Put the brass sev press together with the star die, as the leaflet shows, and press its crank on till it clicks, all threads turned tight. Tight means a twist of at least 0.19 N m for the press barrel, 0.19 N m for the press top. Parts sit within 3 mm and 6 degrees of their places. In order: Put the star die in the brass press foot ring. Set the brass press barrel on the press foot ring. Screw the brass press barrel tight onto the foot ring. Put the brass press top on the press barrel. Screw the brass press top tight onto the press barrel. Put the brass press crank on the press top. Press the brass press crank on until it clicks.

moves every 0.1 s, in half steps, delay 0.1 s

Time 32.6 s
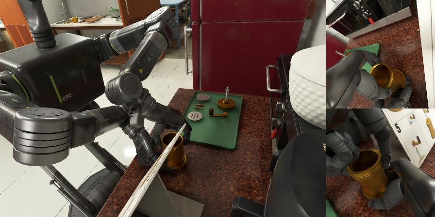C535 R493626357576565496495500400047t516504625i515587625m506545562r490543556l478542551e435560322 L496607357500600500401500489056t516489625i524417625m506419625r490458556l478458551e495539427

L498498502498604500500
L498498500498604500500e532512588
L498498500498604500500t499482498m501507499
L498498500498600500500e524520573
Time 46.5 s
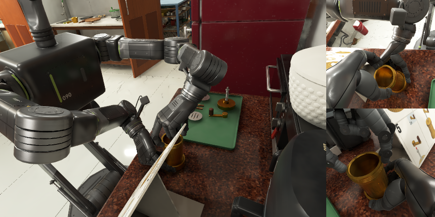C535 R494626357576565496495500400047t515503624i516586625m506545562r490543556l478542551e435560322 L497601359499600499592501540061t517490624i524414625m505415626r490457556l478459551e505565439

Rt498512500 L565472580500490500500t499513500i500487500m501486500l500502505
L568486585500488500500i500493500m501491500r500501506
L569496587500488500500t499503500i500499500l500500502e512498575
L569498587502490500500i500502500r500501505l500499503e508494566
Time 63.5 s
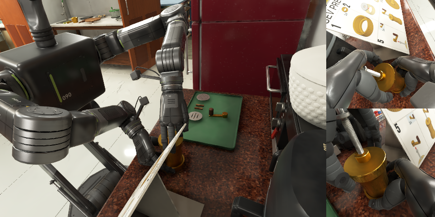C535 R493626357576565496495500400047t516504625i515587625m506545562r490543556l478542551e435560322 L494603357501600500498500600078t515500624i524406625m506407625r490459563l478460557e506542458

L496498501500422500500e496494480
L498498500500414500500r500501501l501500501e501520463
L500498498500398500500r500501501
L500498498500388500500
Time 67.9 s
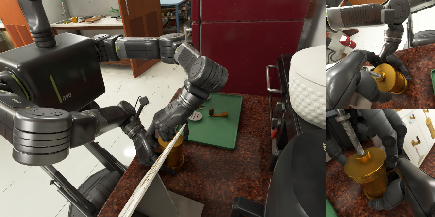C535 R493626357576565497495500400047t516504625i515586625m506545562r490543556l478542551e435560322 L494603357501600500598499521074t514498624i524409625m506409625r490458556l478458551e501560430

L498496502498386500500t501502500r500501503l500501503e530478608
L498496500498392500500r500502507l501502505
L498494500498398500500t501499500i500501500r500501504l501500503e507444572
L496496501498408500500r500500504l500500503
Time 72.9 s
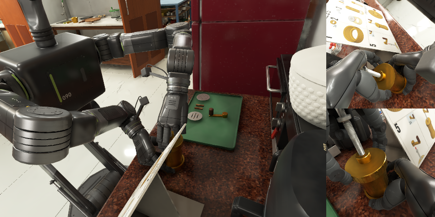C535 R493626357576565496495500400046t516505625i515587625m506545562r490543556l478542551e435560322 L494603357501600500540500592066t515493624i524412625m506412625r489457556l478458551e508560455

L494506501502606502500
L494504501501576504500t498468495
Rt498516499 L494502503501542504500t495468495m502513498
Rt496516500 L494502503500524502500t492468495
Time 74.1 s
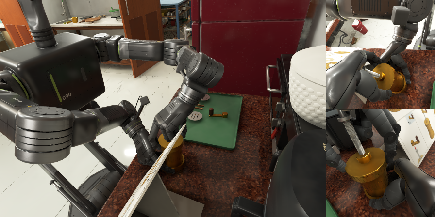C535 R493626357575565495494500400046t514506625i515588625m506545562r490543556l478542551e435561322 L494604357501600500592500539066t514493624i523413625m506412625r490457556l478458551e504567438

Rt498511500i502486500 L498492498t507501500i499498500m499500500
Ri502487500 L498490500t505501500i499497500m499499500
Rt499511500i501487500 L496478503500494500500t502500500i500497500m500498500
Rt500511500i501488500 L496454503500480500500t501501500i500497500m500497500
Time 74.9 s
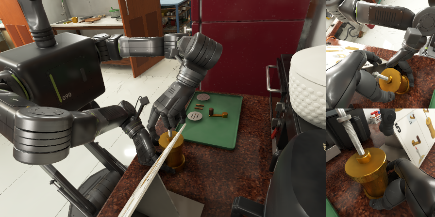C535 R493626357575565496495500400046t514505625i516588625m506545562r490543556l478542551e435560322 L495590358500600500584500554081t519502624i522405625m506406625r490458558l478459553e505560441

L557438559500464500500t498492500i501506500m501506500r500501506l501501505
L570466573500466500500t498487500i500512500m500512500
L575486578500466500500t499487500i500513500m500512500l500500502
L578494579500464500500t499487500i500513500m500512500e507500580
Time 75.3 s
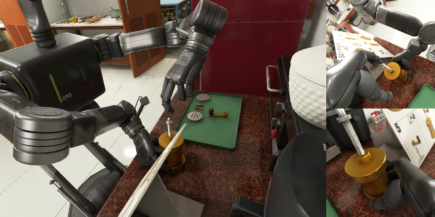C535 R493626357575565496495500400046t514505625i516588625m506545562r490543556l478542551e435560322 L506577368500600500568500573070t516496624i524411625m506411625r490459565l479461559e508554454

L578496579500464500500t500489500i500512500m500512500e502498577
Rt501510500i500488500 L578498579502466500500t500490500i500506500m500510500e497500572
L575500578502466500500t500498500i500505500m500505500e495504564
L577500575500464500500t500498500i500503500m500503500e494504558
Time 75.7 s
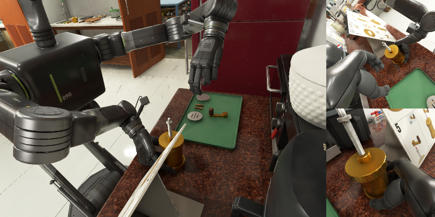C535 R493626357575566496495500400046t514505625i516588625m506545562r490543556l478542551e435560322 L522576385500600500547500588040t515481624i523426625m506426625r490459566l478461559e508554471

L577500575500464500500t500501500i500501500m500501500e492504554
L575504578500464500500t500495500i500502500m500503500r500500499l501500499e490504555
L568524573500466500500t500499500i500501500m500501500r500501500l501500500
L560550560502466498500t500498500m500501500
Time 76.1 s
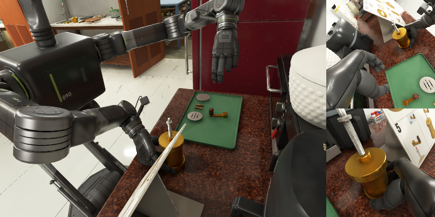C535 R493626357576565496495500400046t514505625i515588625m506545562r490543556l478542551e435560322 L539577401500600500523500597036t515480624i523428625m506429625r490459566l479461559e506555483

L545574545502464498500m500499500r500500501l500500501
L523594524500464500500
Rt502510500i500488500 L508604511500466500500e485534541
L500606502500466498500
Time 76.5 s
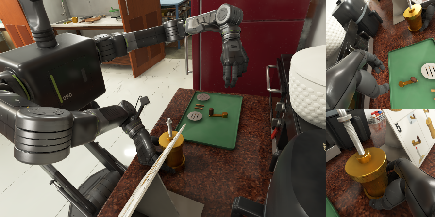C535 R493626357575566496495500400046t515505625i515588625m506545562r490543556l478542551e435561322 L549591411500600500498500600034t515478624i523429625m506429625r490460566l479461560e504561493

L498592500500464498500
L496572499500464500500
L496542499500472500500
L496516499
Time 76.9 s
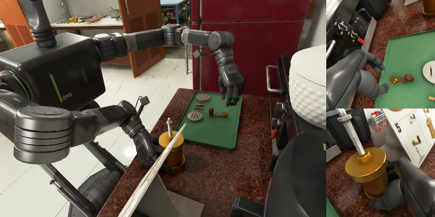C535 R494626357575565496495500400046t515505625i515588625m506545562r490543556l478542551e435560322 L549611411500600500473500596034t515478624i523429625m506429625r490460566l479461560e501567499

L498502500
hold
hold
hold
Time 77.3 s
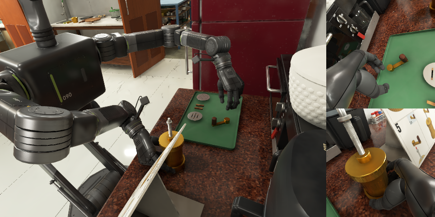C535 R494626357575566496495500400046t515505625i515588625m506545562r490543556l478542551e435560322 L549614411500600500467500595034t515478624i523429625m506429625r490460566l479461560e501567500

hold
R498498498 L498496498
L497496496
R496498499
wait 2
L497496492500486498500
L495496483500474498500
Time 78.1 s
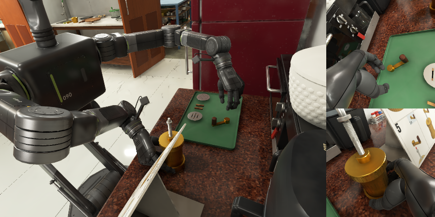C535 R493626357575565496495500400046t515505625i515588625m506545562r490543556l478542551e435560322 L549613411500600500467500595034t515478624i523429625m506429625r490460566l479461560e501567500

L495496474500468500500
R498498498 L497498470500468500500
L497498470500468500500
L495498474502468500500e509490480
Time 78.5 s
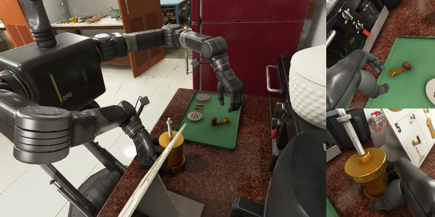C535 R493626357575565496495500400047t515505625i515588625m506545562r490543556l478542551e435560322 L549613407500600500449500586034t515478624i523429625m506429625r490460566l479461560e502567498

L496496478502468500500e507488482
L497500482500470498500
L496522491500480498500
L497548496t500497500i500502500m500503500
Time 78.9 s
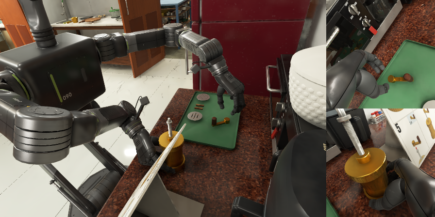C535 R493626357575566496495500400047t515504624i515587625m506545562r490543556l478542551e435560322 L549613402500600500431500573034t515478624i523429625m506429625r490460566l479461560e504565494

L498556500t500495500i500504500m500505500
L498548500i500504500
L498526500t500496500i500504500m500505500
Lt500496500i500504500m500505500
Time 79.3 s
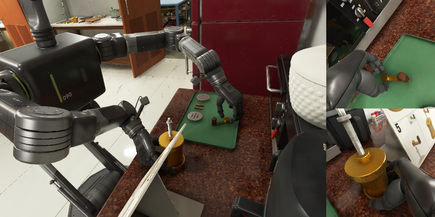C535 R493626357575566496495500400047t515504624i515587625m506545562r490543556l478542551e435560322 L549624402500600500429500570026t515474624i523432625m506433625r490460566l479461560e504569493

Lt500496500i500504500m500505500
Lt500496500i500505500m500505500
Lt500496500i500505500m500505500
Lt500501500i501500500m500505500
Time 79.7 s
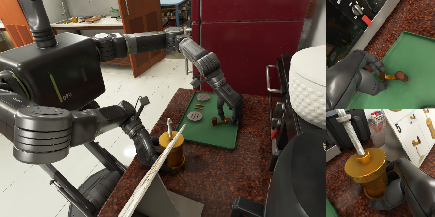C535 R493626357575566496495500400047t515504624i515587625m506545562r490543556l478542551e435560322 L549625402501600500429500570017t515470624i524437625m506439625r490460566l479461560e504570493

Lt500499500i500501500m500501500
Lt500493498i499503499m500502499r500500499l500500499
Lt501486496i499506498m500504497r500500497l500500497
Lt501490497i499505498m500503498l501500497
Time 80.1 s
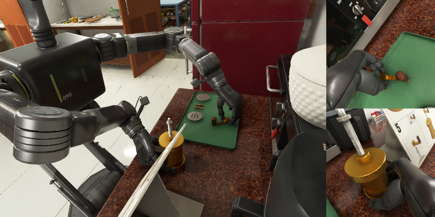C535 R493626357575566496495500400047t515504624i515587625m506545562r490543556l478542551e435560322 L549625402501600500429500570015t515469624i524438626m506441626r490460566l479461559e504570493

Lt501490497i499505498m500504498r500500497
L496486499t501490497i499506498r500500497l501499497
L498464498498500502500
L498436498t501489497r500500497
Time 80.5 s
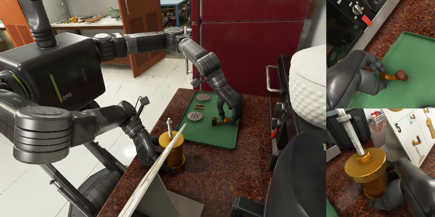C535 R493626357575566496495500400047t515504624i515587625m506545562r490543556l478542551e435560322 L549625402500600500429500570013t515468624i524438625m507441625r490460563l479461556e504569493

L496414499498502502500r500499497l500500498e500466502
L488400492498502502500e502460498
L476396482r500499497l500500498e504462489
L460406469498500502500e505466483
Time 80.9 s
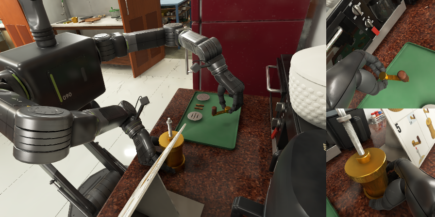C535 R493626357575566496495500400047t515504624i515587625m506545562r490543556l478542551e435560322 L548609401499600499429500571013t515468624i524438625m507441625r490459559l479460553e504563493

L445422455498502502500e507468472
L433438445498502502500m499505498r500499498l500499499
L424452439498502502500
L421462435498500502500
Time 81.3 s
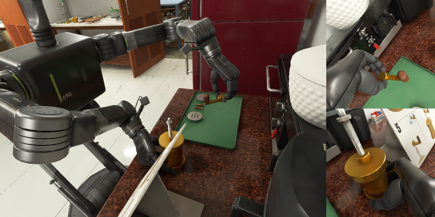C535 R493626357575565496495500400047t515504624i515587625m506545562r490543556l478542551e435560322 L538593393497600497430500571013t515468624i524438625m506441625r490459557l479460552e505557488

L421464433498500502500t501488497i499507498r500499499l500499499
L421466433498500502500e507472440
L421466435498502502500t501486496i499508498m500505498e504468442
L419466435496502503500
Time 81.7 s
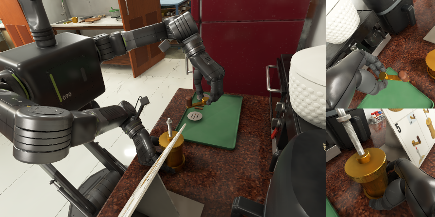C535 R493626357575565496495500400047t515504624i515587625m506545562r490543556l478542551e435560322 L522586379496600496430500571013t515468624i524438625m506442625r490457556l478458551e507552477

L419464434t502485495i498509497m500506497
L421466435498500502500
L421466437498502502500
L433474445
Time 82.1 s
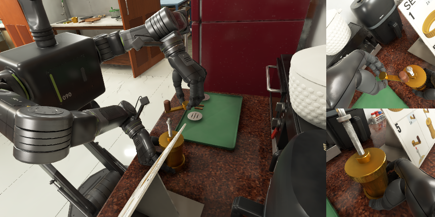C535 R493626357575565496495500400047t515504624i515587625m506545562r490543556l478542551e435560322 L506579366494600494430500572012t515468624i524438625m506442625r490457556l478458551e507547463

L448484459496500503500e489480453
L467492476e493486475
L484496491e498498490
Le501506496
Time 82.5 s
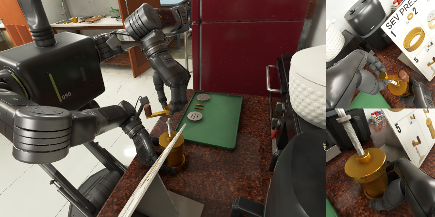C535 R493626357576565496495500400047t515504624i515587625m506545562r490543556l478542551e435560322 L495575357493599493431500572012t515467624i524438625m506442624r490457556l478458551e505542453

hold
hold
hold
hold
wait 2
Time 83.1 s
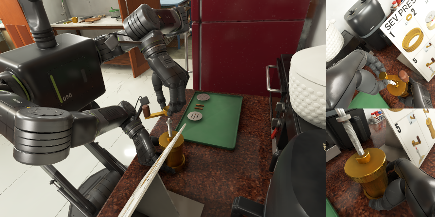C535 R493626357575565496495500400047t515504624i515587625m506545562r490543556l478542551e435561322 L495576356492599493431500572012t515468624i524438625m506442624r490457556l478458551e505543452

hold
L501512504
L501524508
L501526508
L498516502
L498510500
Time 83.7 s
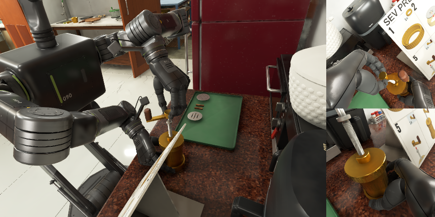C535 R493626357575566496495500400047t515504624i515587625m506545562r490543556l478542551e435561322 L496580358493599493431500572012t515468624i524438625m506442624r490457556l478458551e506545454

L498508500
L498510500t501486495m500505498
L498510500
L498508500
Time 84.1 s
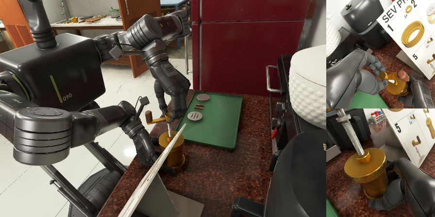C535 R493626357575565496495500400047t515504624i515587625m506545562r490543556l478542551e435561322 L496582358492599492431500572012t515468624i524438625m506442624r490457556l478458551e506547454

L498506500
hold
hold
Lt500489497i499507498m500504499
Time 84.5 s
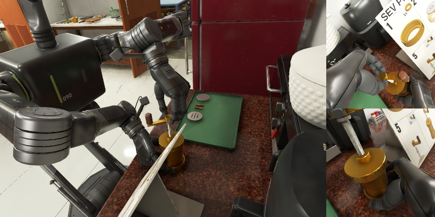C535 R493626357575565496495500400047t515504624i515587625m506545562r490543556l478542551e435561322 L496583357493599492431501572013t515468624i524439625m506442624r490457556l478458551e507547454

Lt500496499i500502499m500501499
Lt500501500i500499500m500499500
Lt500501500i500499500m500498500
Lt500502500i500498500m500498500
Lt500502500i500498500m500497500
Lt500506500i500494500m500493500r500501502l500501501
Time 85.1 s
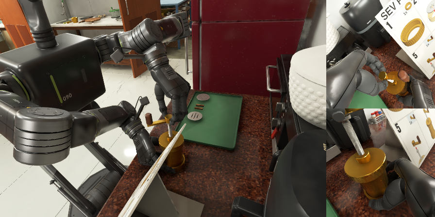C535 R493626357575566496495500400047t515504624i515587625m506545562r490543556l478542551e435561322 L496584358492599493431500572017t515470624i524436625m506440624r490457556l478458551e507548454

Lm500492501
Lm500493501r500501505l501502505
Li500498500r500501504l501501504
Lr500501507l501501506
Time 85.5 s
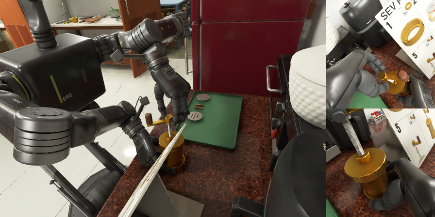C535 R493626357575565496495500400047t515504624i515587625m506545562r490543556l478542551e435561322 L496584358492599493431500572029t515476624i524431625m506432625r490459559l478460554e507548454

Lm500499500
L498496500r500501504l500501504
L495486497505500495500l500500502
L493474495508500490500r500500501l500500501
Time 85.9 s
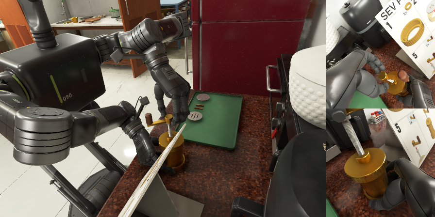C535 R493626357575565496495500400047t515504624i515587625m506545562r490543556l478542551e435561322 L496584358493599493431500572031t515476624i524430625m506430625r490460565l479461559e507548454

L493468493510502488500
L498470490510500490500
L513480481
L522494474502500498500e492490479
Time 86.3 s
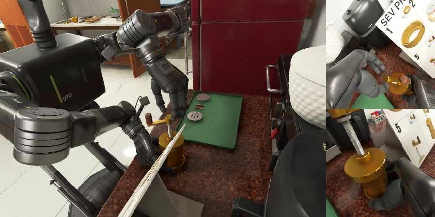C535 R493626357576565496495500400047t515504624i515587625m506545562r490543556l478542551e435561322 L496578356500600500431500572031t515476624i524430625m506430625r490460566l479461559e505542449

L517508481e498502490
L505512493
L498518500
L498516502
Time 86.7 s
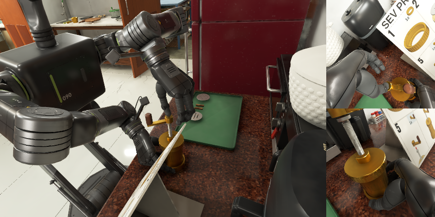C535 R493626357576565496495500400047t515504624i515587625m506545562r490543556l478542551e435560322 L499579353500600500431500572031t515476624i524430625m506430625r490460566l479461559e504542446

L498520502
L498526500t501501501
L500528500
L500530500
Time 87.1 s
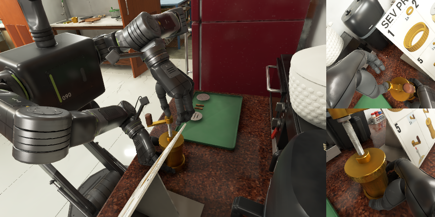C535 R493626357576565496495500400047t515504624i515587625m506545562r490543556l478542551e435560322 L499580353500600499431500572030t515476623i524430625m506430625r490460566l479461559e504543446

hold
Lt501501502
L500530500502500498500
Lt501502502
hold
L500526502
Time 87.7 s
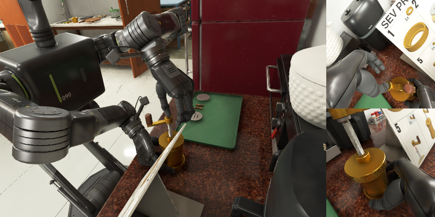C535 R493626357576565496495500400047t515504624i515587625m506545562r490543556l478542551e435561322 L499580353499600500431499573030t515475625i524430625m506430625r490460566l479461559e504543446

L500514502
L498502502
L495492505t501503501
L486490513
R496496501500500500500 L476490525t500502500
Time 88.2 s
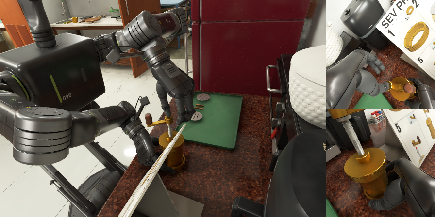C535 R493626357575566496495500400047t515504624i515587625m506545562r490543556l478542551e435560322 L499579353499600501431499573031t516476625i524430625m506430625r490460566l479461559e504542446

L476502525t499499499
R498498500 L484516513
L494526503t499491499i500504500m500505500
L498524500t500493499
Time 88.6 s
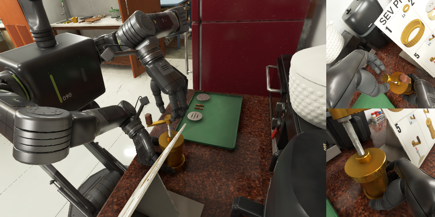C535 R493626357575566496495500400047t515504624i515587625m506545562r490543556l478542551e435560322 L495580357500600500431500572031t515477625i524430625m506430625r490460566l479461559e505543449

L498516500i500504500m500505500
Lt500501500i500504500m500505500
Lt500501500i500504500m500505500
Li500504500m500505500
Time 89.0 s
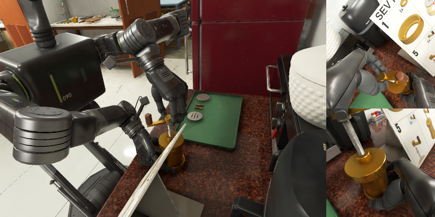C535 R493626357575566496495500400047t515504624i515587625m506545562r490543556l478542551e435560322 L495584357500600500431500572021t515471624i524435625m506436625r490460566l479461559e505545449

Li500504500m500505500
Li500504500m500505500
Li500505500m500505500
Lt500495499i499501499m500502499
